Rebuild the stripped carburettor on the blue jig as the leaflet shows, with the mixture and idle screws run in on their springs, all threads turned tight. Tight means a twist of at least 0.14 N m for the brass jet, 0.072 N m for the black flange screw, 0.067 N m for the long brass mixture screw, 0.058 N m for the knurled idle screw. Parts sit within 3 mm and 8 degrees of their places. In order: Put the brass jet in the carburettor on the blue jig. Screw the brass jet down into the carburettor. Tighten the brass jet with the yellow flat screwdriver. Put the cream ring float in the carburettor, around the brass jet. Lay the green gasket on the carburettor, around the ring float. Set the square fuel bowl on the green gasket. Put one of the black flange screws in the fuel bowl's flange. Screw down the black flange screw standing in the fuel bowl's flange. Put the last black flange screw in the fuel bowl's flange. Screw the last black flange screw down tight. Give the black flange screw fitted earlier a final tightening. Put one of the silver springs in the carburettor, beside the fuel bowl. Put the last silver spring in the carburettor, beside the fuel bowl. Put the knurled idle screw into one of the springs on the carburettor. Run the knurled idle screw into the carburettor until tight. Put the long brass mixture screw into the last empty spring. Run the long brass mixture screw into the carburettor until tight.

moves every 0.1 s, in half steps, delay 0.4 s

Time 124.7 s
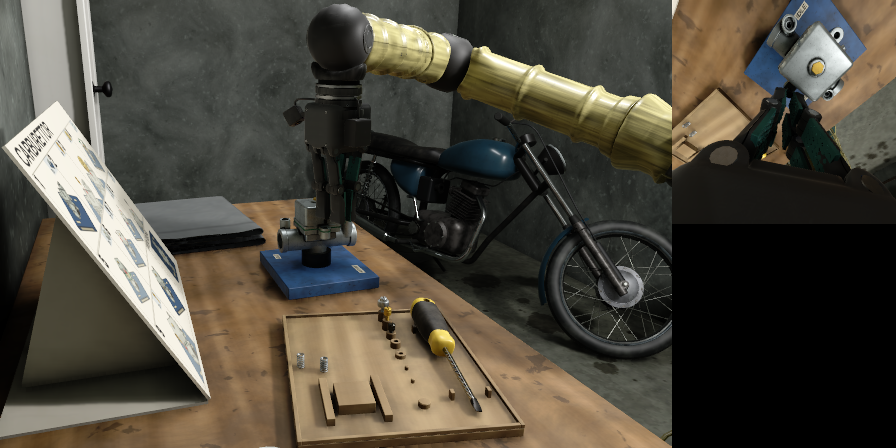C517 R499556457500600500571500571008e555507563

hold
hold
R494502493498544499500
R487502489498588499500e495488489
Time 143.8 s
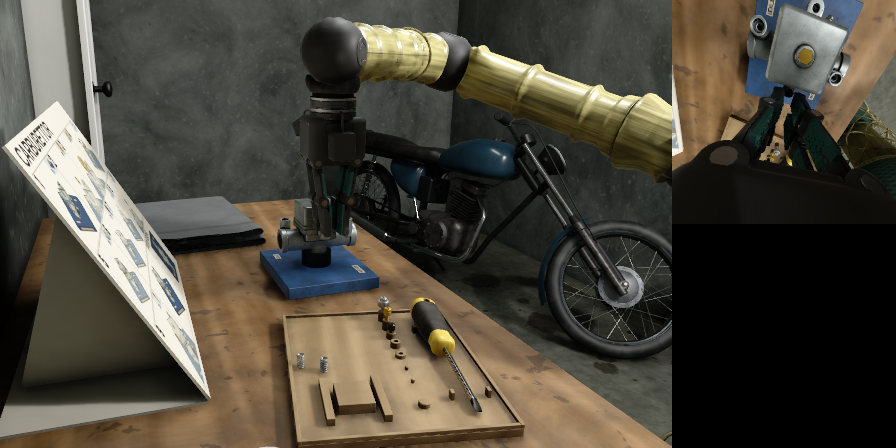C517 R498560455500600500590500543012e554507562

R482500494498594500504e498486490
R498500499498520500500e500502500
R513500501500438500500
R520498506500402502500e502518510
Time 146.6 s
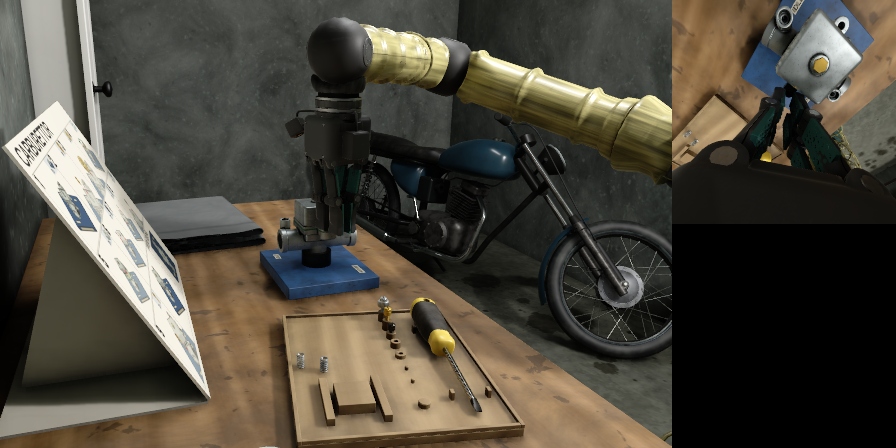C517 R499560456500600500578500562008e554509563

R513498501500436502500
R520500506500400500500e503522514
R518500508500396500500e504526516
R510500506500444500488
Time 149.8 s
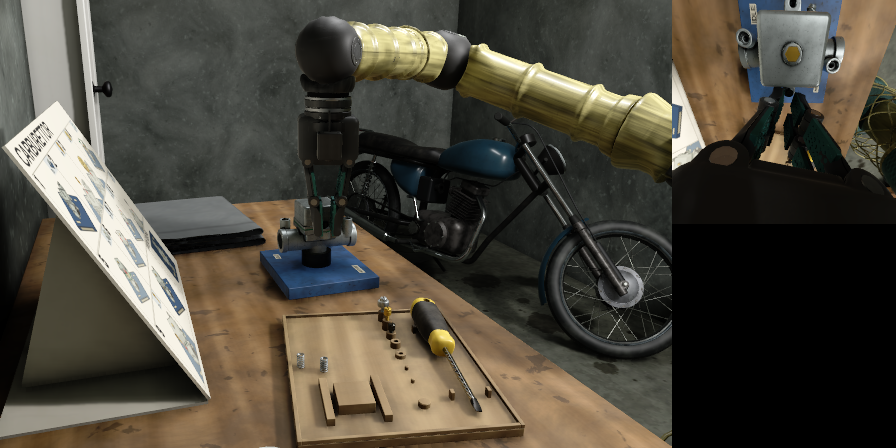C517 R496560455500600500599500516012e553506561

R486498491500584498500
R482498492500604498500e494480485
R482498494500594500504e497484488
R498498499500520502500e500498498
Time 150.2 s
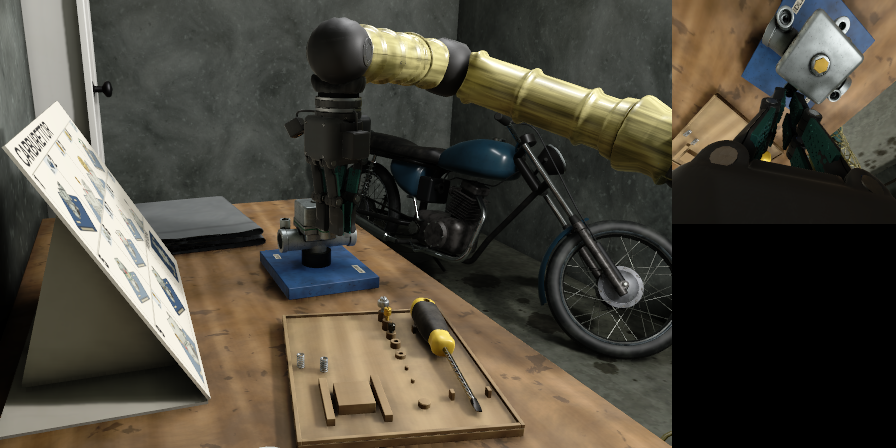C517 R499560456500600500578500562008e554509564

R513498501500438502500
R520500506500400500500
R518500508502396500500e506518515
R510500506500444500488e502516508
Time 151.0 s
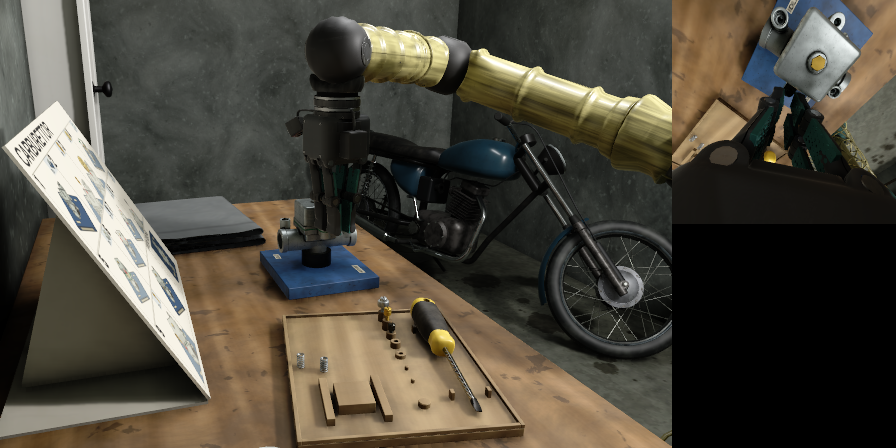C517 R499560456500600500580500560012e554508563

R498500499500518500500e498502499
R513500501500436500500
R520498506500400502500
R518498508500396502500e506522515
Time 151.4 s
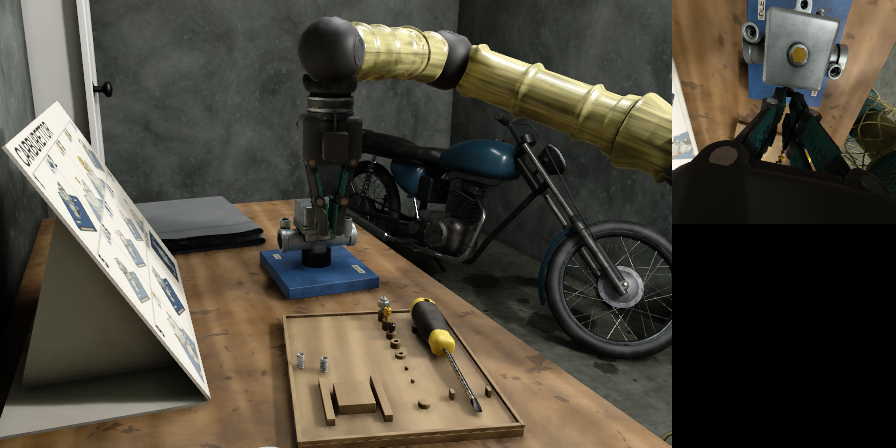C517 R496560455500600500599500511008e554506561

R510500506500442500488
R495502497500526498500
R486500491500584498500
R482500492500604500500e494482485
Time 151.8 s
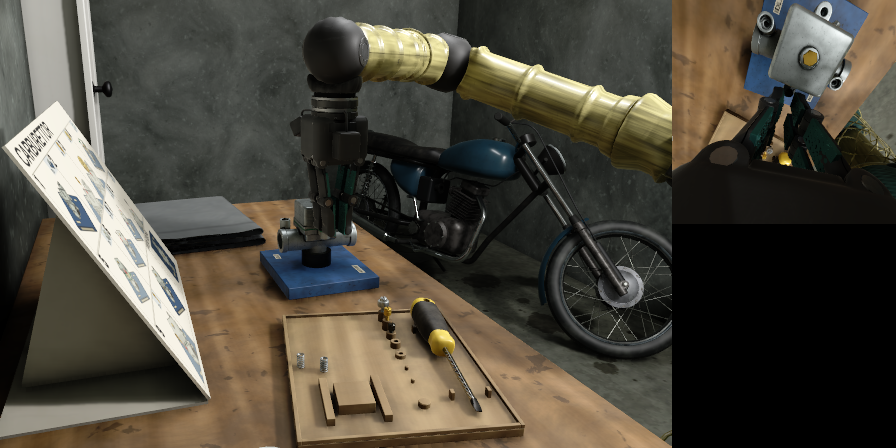C517 R499560456500600500585500552012e554507562

R483500496500594500504e495488489
R498500499500518500500e500498498
R513500501500438502500
R520498506500402502500e505516513
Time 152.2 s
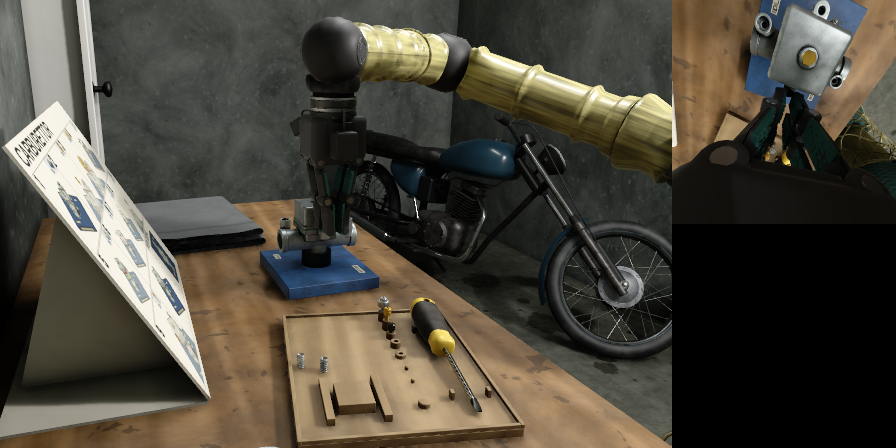C517 R497560455500600500595500530008e554507562

R518498508500396500500e503522514
R510500506500444500488
R495502497500526500500
R485500489500582500500e495484487
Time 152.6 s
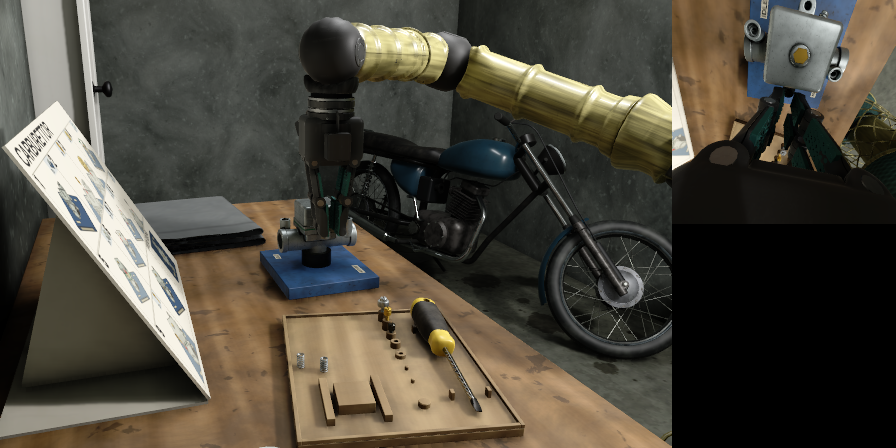C517 R498560455500600500594500534012e554507562

R482500492500604500500e494482485
R482498494500594500504e495484487
R498498499500520500500e500498498
R513500501500438500500
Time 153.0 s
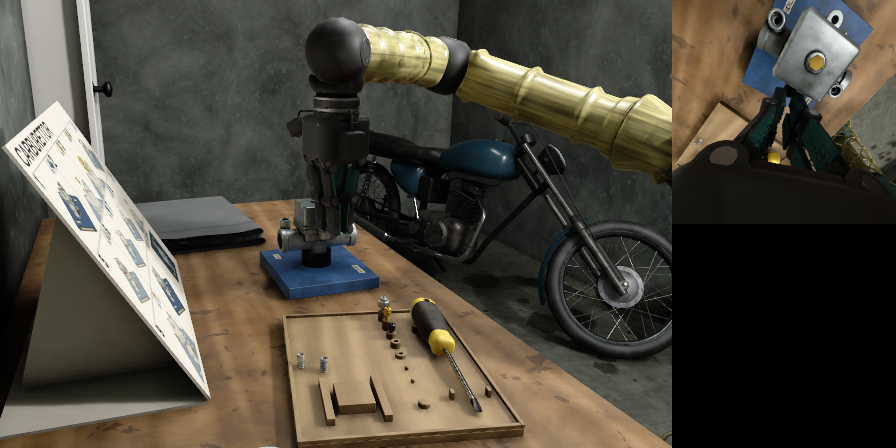C517 R498560456500600500588500548008e554509563

R520500506500400500500
R518498508500396500500e506520517
R510500506500442500488
R495502497500524500500
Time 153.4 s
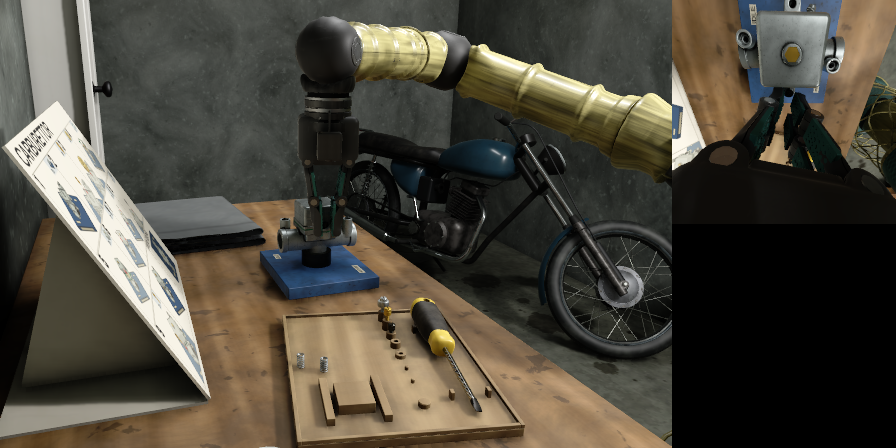C517 R496560455500600500599500515012e553506561

R485500489500584500500
R482500492500604500500e495482487
R482500494500600500504e495488489
R489500496500564500500
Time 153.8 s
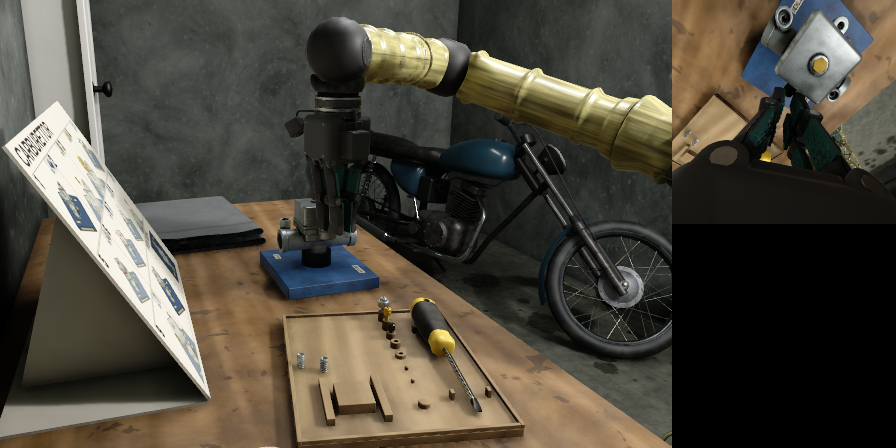C517 R499560456500600500576500565010e554509564

hold
hold
R501500498500500500500
hold
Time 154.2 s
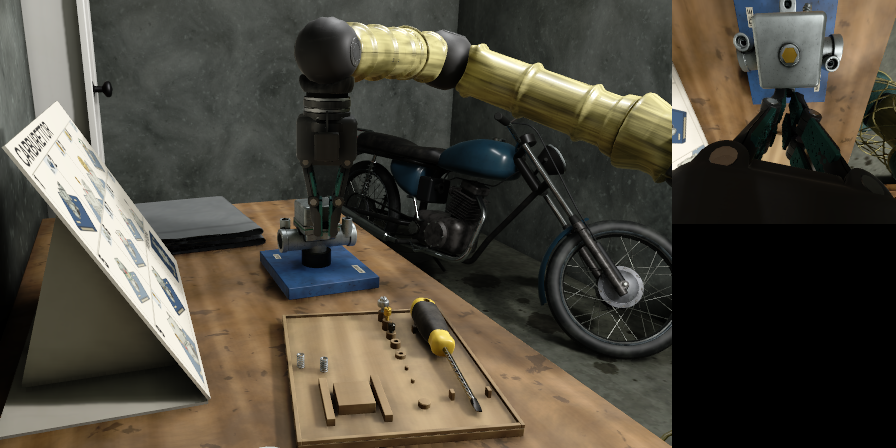C517 R496560455500600500600500502008e553506561

hold
hold
R509498502500454500500
R517498502500410502500
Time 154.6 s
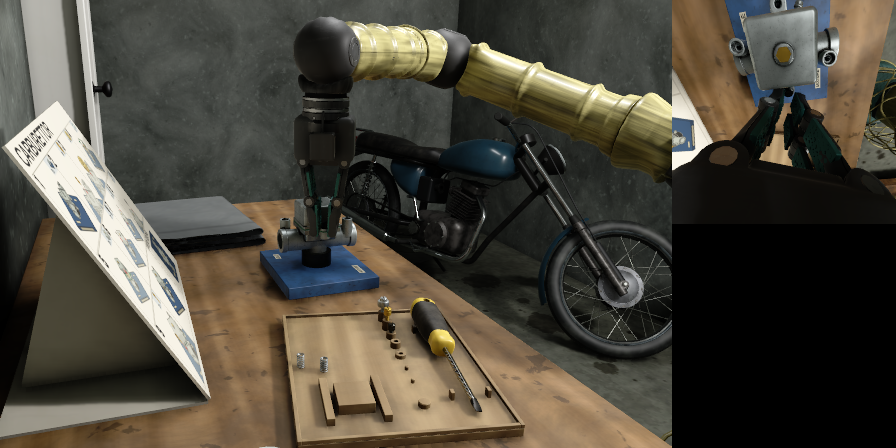C517 R495560455500600500600500492012e553505560

R520500506500396502500e504524516
R518500508500396500500e504526518
R510500506500442498488
R497498497500526500500
R485498489500584500500e495484487
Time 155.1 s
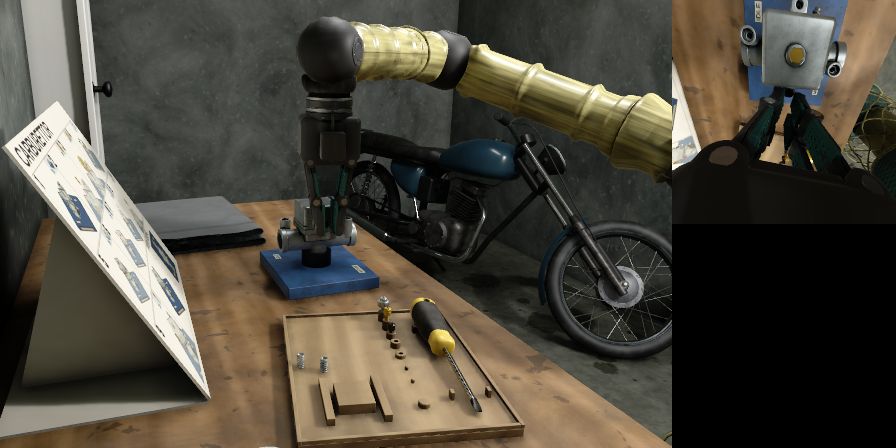C517 R497560455500600500597500525012e554506561

R482498492500604500500e495484487
R482498494498592500504
R498498499500520500500
R513498501500438500500
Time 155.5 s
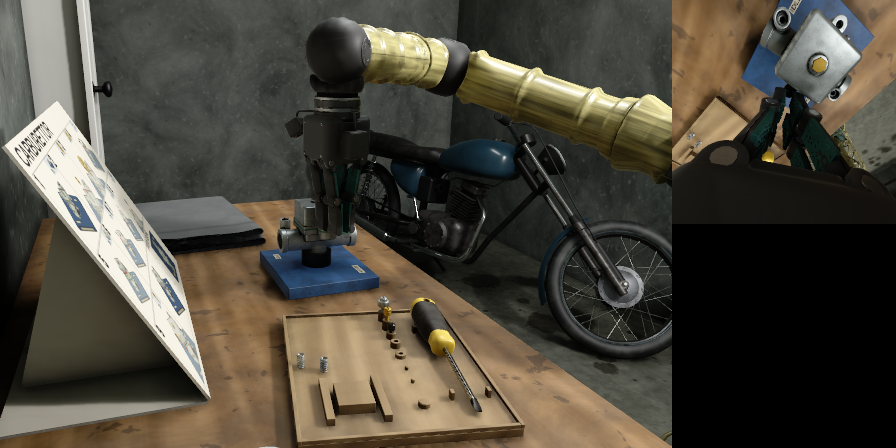C517 R499560456500600500583500556008e554509563

R518500506500400502500e503522512
R518500508500396502500e504526516
R510502506500444500488
R497500497500526500500
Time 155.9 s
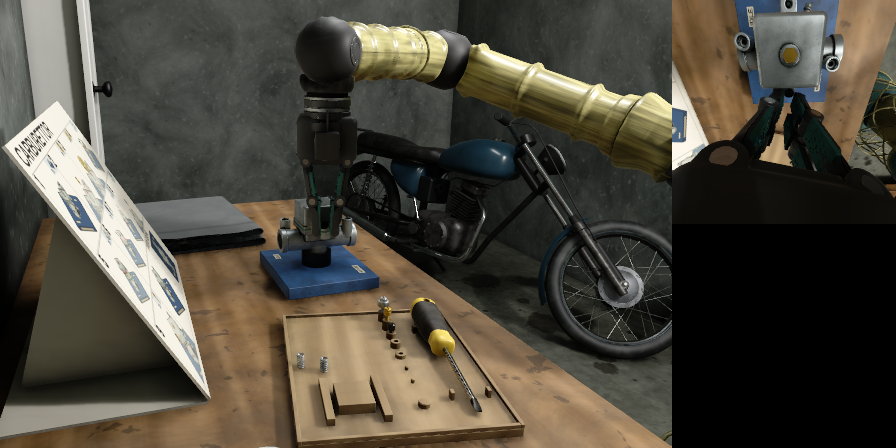C517 R496560455500600500600500508012e554506561

R485498489500584500500
R482498492500604498500e494482485
R482498494500592498504e495488489
R498498499500518500500e500498498
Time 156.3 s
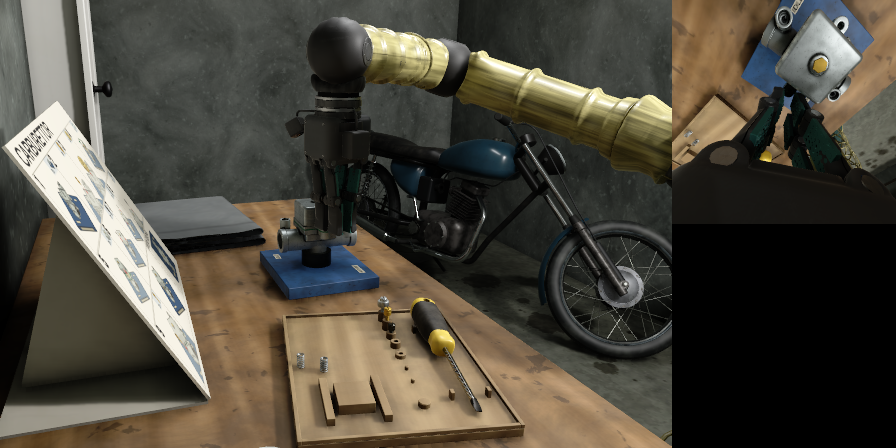C517 R499560456500600499576500565010e554510564

R513498501500438502500
R520500506500400502500e506518515
R518500508500396502500e506520515
R510502506500444500488e502514508
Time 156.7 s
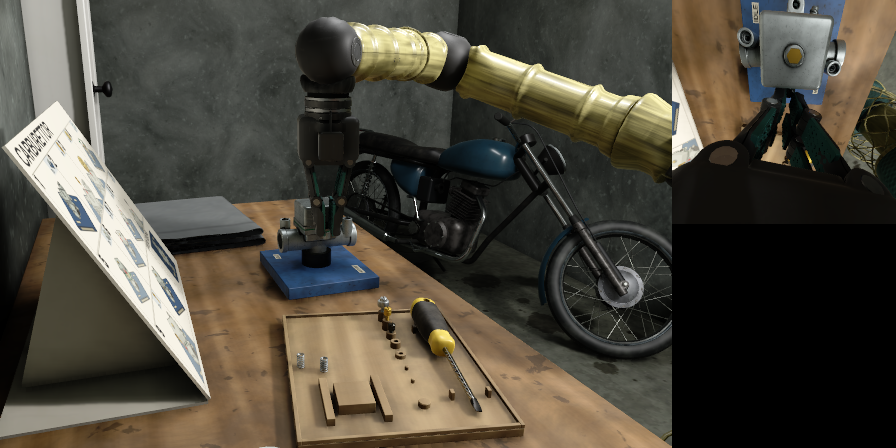C517 R496560455501600500600499504010e553506561

R497500497500524500500e497498495
R486500491500582498500
R482500492500606498500
R482500494500594500504e498484490
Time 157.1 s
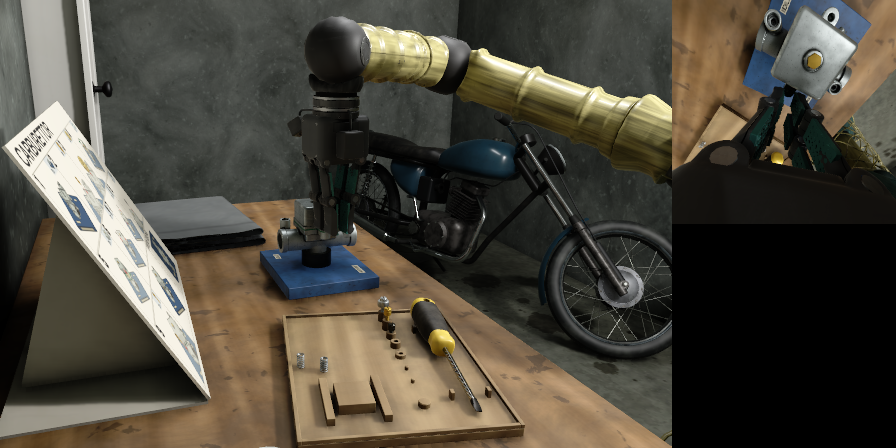C517 R499560456500600500580500560012e554509563

R498500499500518502500e498502499
R513500501500436502500
R520498506500400500500
R518498508500396500500e506522515
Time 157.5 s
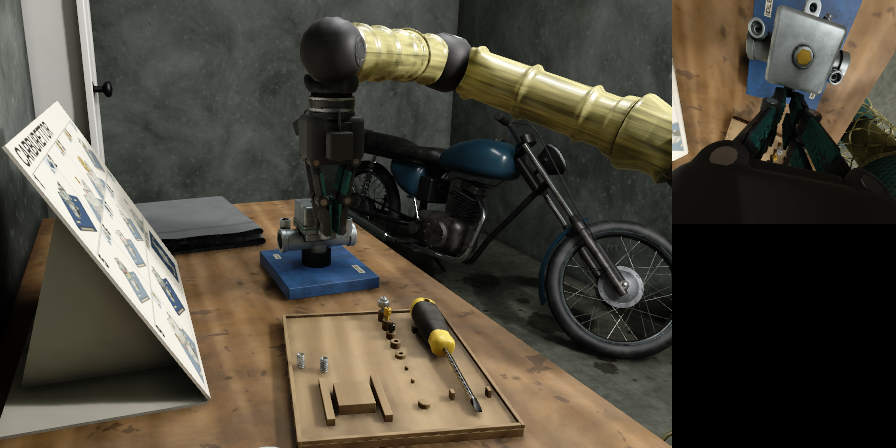C517 R497560455500600500595500530008e554506561

R510500506500444500488
R495502497500526500500
R485498489500582500500
R481498490500604500500e494482485
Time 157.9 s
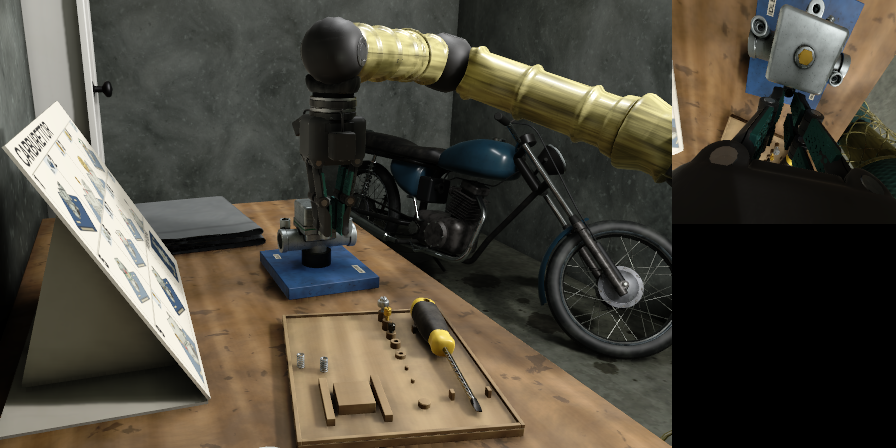C517 R498560456500600500590500543012e554507562

R482498494500594500504e495488489
R498498499500520500500e500498498
R513498501500438502500
R520500506500400502500
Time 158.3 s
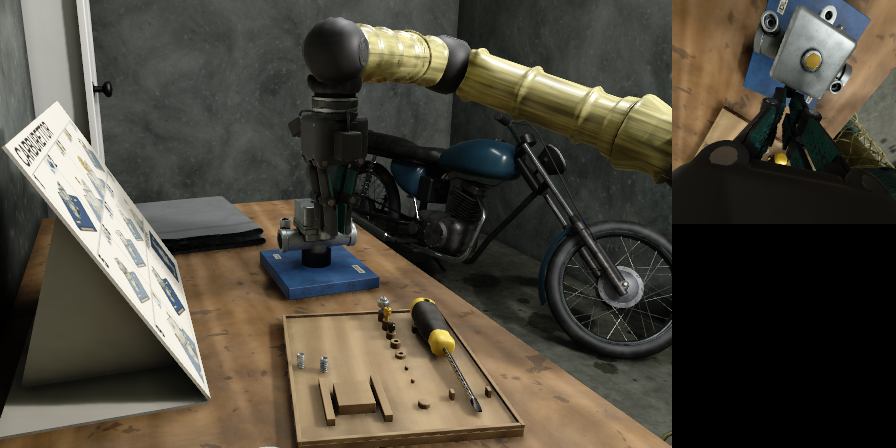C517 R498560456500600500588500548008e554507562

R518500508500396500500e503522514
R509500504500442500488
R495500497500524500500
R486500491500584500500
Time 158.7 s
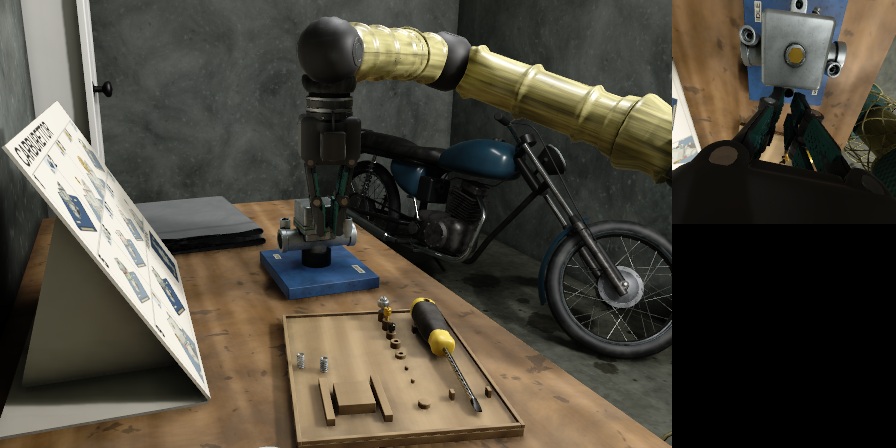C517 R497560455500600500597500524012e554507562

R482498492500604498500e494482485
R482498494500594500504e495488489
R496498499500520500500e500498500
R513498501500438502500
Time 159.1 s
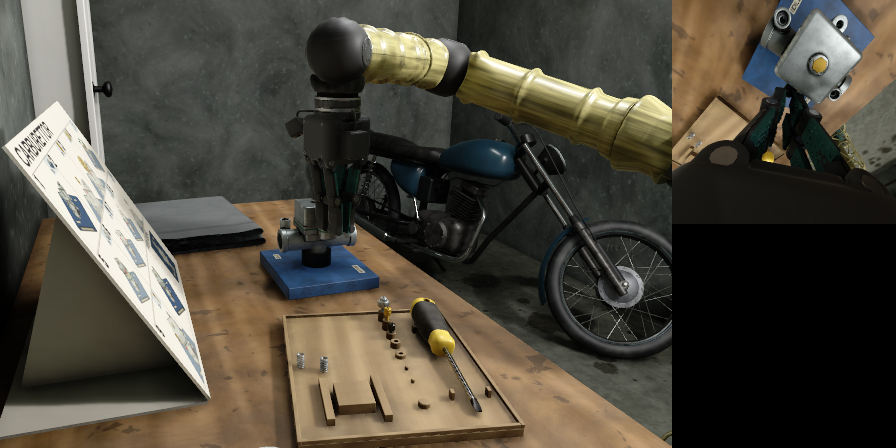C517 R499560456500600499583500556008e554509563

R520500506500400502500e503520512
R518500508500396500500e503524514
R510502506500444500488
R497500497500526500500
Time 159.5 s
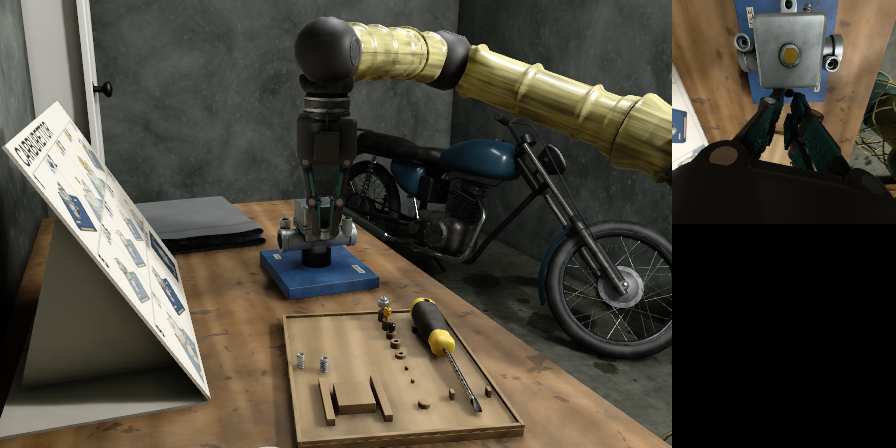C517 R496560455500600500600500508012e553506561

R487498491500584500500
R481498490500604498500e494482485
R482498494500592498504e495488489
R497498497500518500500e500498500
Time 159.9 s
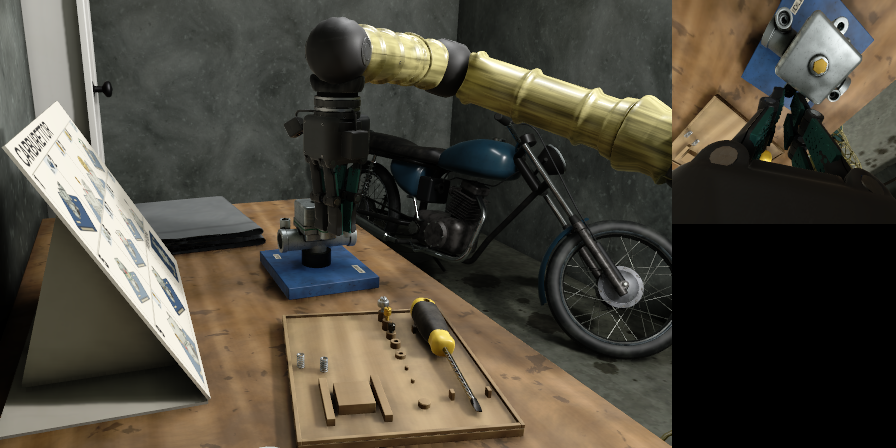C517 R499560456500600500577500564012e554510564

R512498499500438502500
R520500506500402502500e503520512
R519500510500396502500e506524517
R510502506500444500488
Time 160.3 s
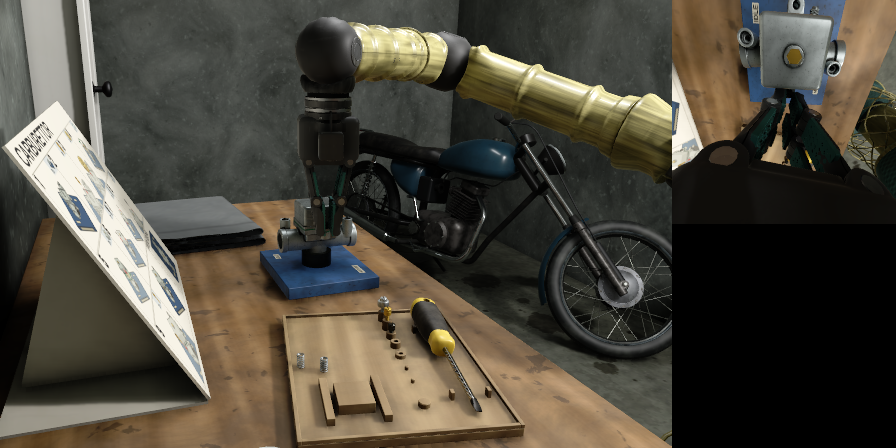C517 R496560455501600500600499505009e553506561

R495500497500526500500
R485498489500584500500
R482498492500604498500e495482487
R482498494500592500504e496488491
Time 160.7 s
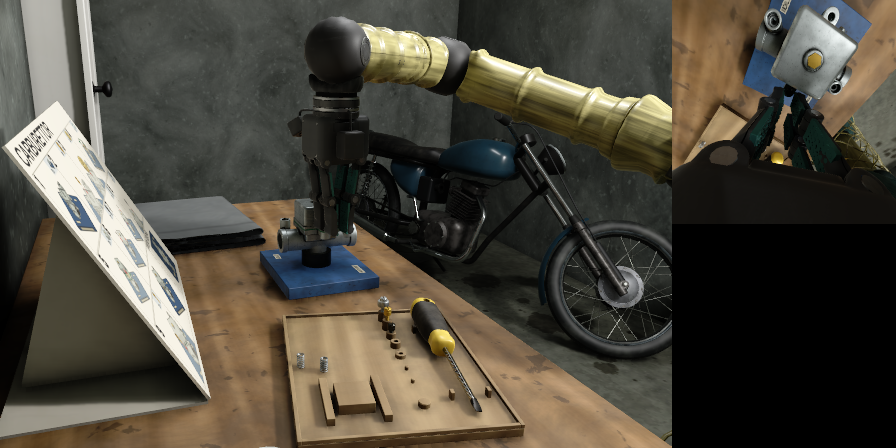C517 R499560456500600500580500560012e554509563

R498498499500518500500
R513498501500438502500
R520500506500402502500e505518513
R518500508500396500500e504526516
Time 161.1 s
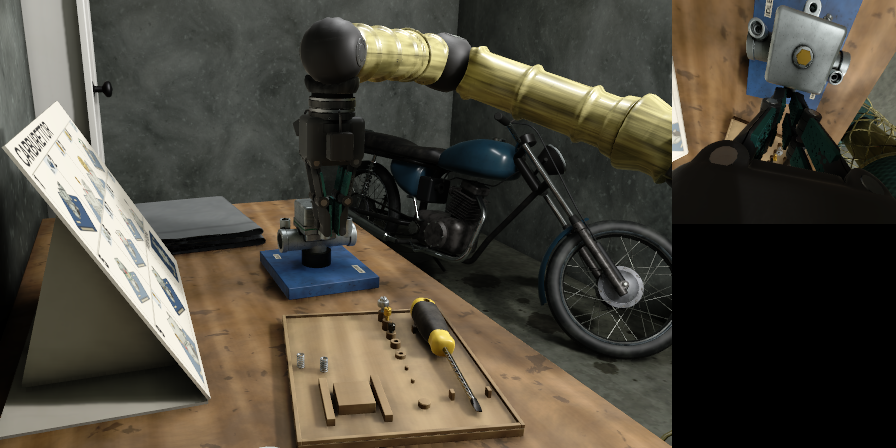C517 R497560455500600500598500520008e554507562

R510500506500442500488e502514508
R495500497500524500500e499494496
R485500489500584500500
R481498490500606498500e494480485
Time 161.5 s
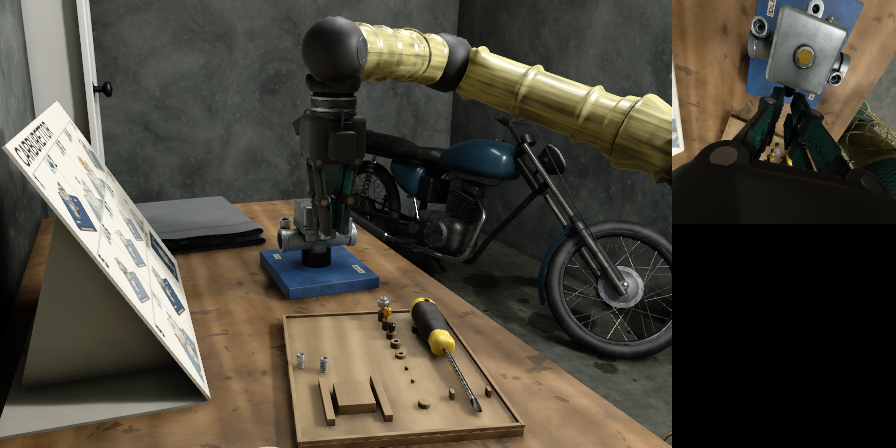C517 R498560456500600500590500543012e554508563

R482498494500594500504e495486489
R497498497500518500500
R512498499500438502500
R520500506500400502500
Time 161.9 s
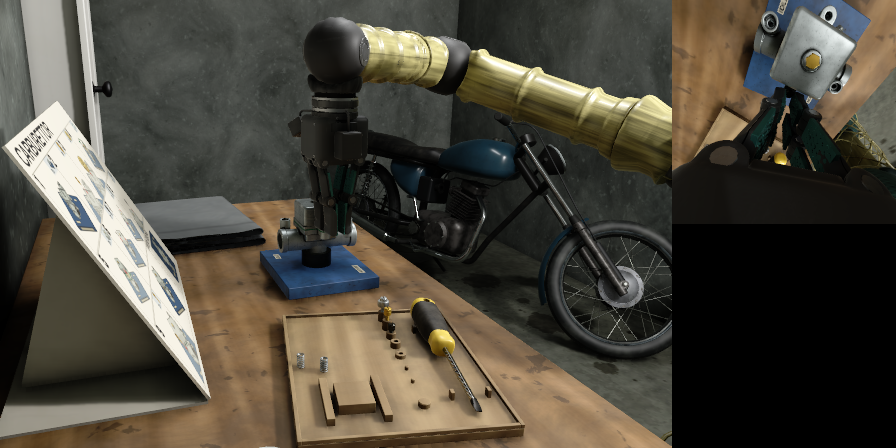C517 R498560456500600500588500548008e554508562

R519500510500396500500e507524519
R510500506500444500488
R495502497500524500500
R485500489500582500500
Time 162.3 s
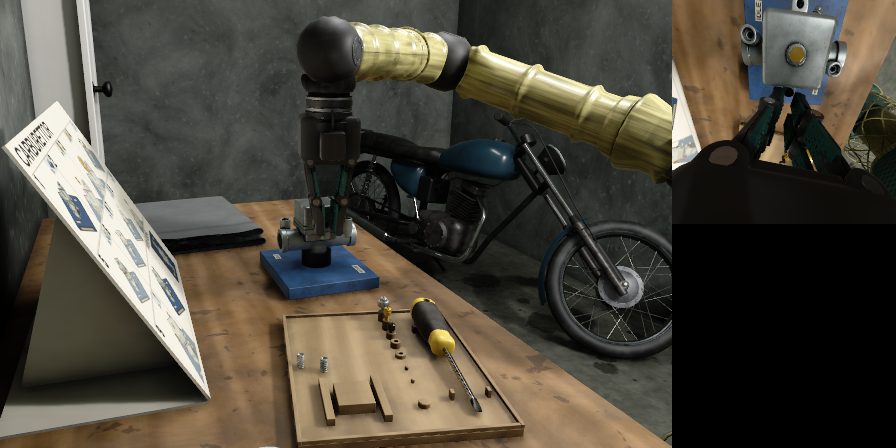C517 R497560455500600500597500525012e554507561

R481498490500604500500e495482487
R482498494500600500504e495486489
R487498497498564500500
R495498497498524500500
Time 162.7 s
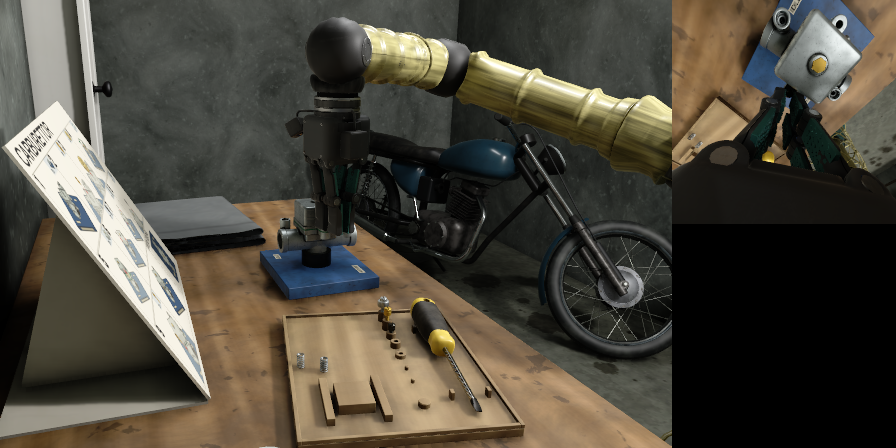C517 R499560456500600499579501562008e554509563

R500500500500504500500
hold
hold
hold
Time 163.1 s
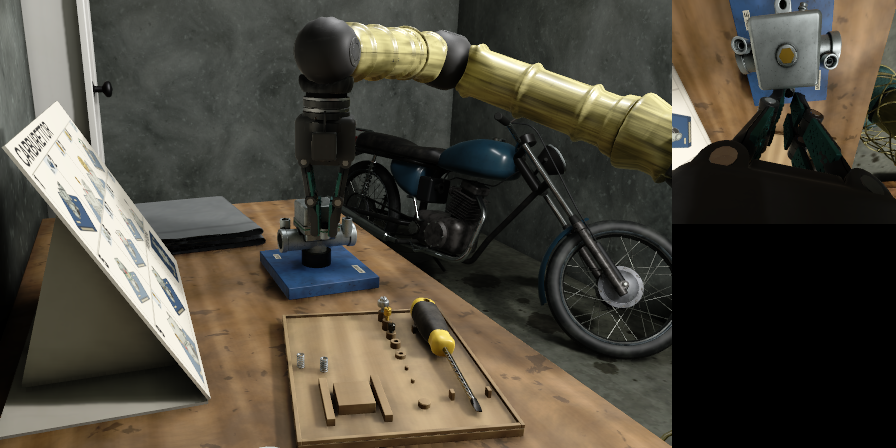C517 R495560455500600500600500494012e553506561

R510498500500456500500
R518500500502410500500
R520500506502396501500e503522514
R518498508500396502500e504526516
